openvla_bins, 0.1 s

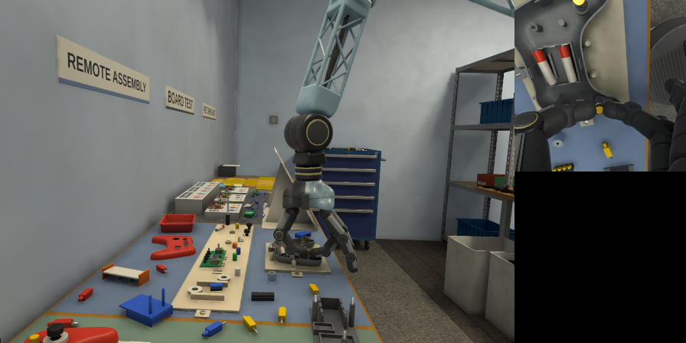R 117 191 763, 3 99 10, 97 0 -25, 6, tips 0 -17 157, 30 95 176, 0 13 159, -30 94 176. Camera 1103, 3 -99 -11

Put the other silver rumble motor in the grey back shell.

129 128 129 128 128 128 0 128 126 129 128 128 128 128 130 129 128 128 128
